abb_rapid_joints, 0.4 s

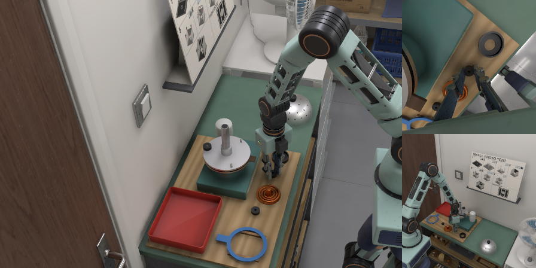R joints 5 36 -18 126 29 21 0, 387 -134 888, 0 0 -100, -73 -68 0, 24. Torso joints 436. Base. Camera 257 1007 2188, 21 -68 -70, -97 -22 -8
MoveAbsJ [5.0,36.2,-17.6,126.0,29.0,21.4,0.5], vmax, fine, tool0;
g_MoveTo 24.0;
Set_torso [436.1];
Set_base [0.0,0.0,0.0];

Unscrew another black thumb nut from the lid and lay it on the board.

MoveAbsJ [5.0,36.2,-17.6,126.0,28.9,21.4,0.4], vmax, fine, tool0;
g_MoveTo 36.2;
